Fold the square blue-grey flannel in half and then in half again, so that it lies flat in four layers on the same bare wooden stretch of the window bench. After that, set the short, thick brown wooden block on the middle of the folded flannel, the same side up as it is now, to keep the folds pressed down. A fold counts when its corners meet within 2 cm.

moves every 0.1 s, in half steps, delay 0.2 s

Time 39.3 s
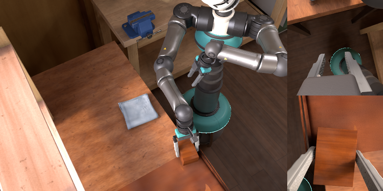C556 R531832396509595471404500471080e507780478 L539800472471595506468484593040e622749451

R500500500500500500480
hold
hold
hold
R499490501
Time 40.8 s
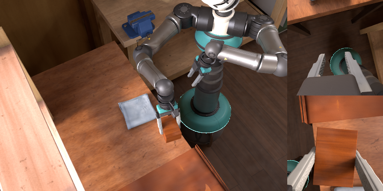C556 R511813416509595471405500468070e484775492 L539800472471595506468484593040e622750451

R424498577
R424504577500496500500
R425508578500496500500
R431514572501496499500
R438520563501496499500
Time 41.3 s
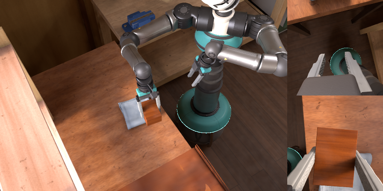C556 R490813438511595472407500464070e468776514 L539800471471595506468484593040e622750451

R453524546
R470526529501498501500
R487522515
R496512504
hold
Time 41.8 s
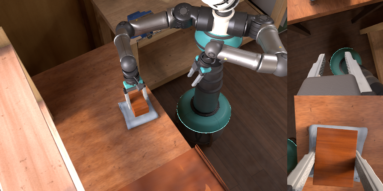C556 R477819451512596473408501462070e462776532 L539800472471595506468484593040e622750451

hold
hold
R500508500
R501520499497500500500
R501530499
R500530500
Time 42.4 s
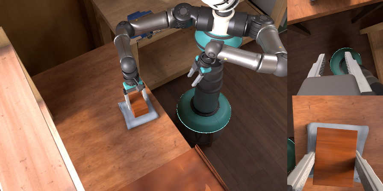C556 R477822451511596473408500462070e462777533 L539800472471595506468484593040e622749451

R500522500
R500514500
hold
R500502500
R500502500
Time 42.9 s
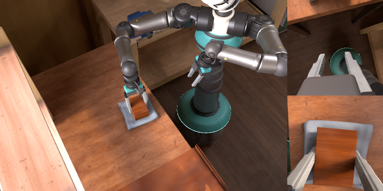C556 R477828451512595472408500462070e462778535 L539800472471595506468484593040e622749451

hold
R500502500500500500510
hold
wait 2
R500498500
R500486500
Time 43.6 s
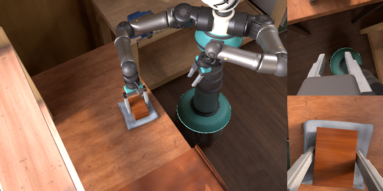C556 R477828451512595472408500462080e462778535 L539800472471595506468484593040e622750451

R501470501
R503448506
R501430510
R504422516
R507424521
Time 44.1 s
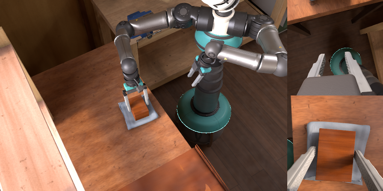C556 R477821451511595472408500462080e462777534 L539800471471595506468484593040e622750451

R507430527
R507438527
R505452523
R505468517
R503484509
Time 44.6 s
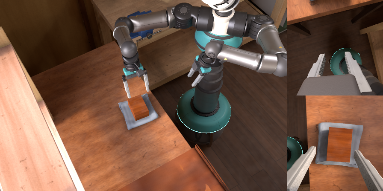C556 R478803457511595472408500462080e461771535 L539800472471595506468484593040e622750451

R500496503
hold
hold
hold
hold
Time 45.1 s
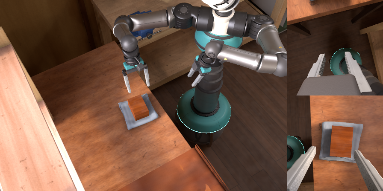C556 R479797460512595472408500462080e461770536 L539800472471595506468484593040e622750451

hold
hold
hold
hold
hold
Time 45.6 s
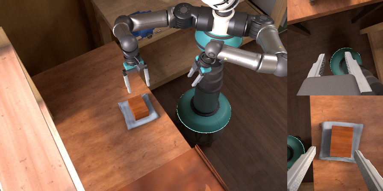C556 R479797460512595472408500462080e461770536 L539800472471595506468484593040e622749451

done
